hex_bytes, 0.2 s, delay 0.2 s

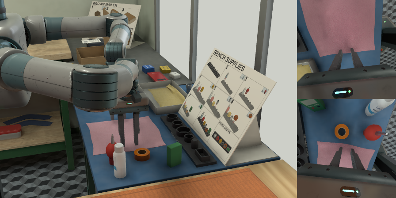R -75 631 1140, 0 100 0, -97 0 -24, 35. L -129 631 1349, 0 100 0, -97 0 -25, 35. Base. Camera 656, -1 38 92, 100 2 0

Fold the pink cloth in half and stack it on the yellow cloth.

8077FC817800800800B9B806804817800800800BAB800800800
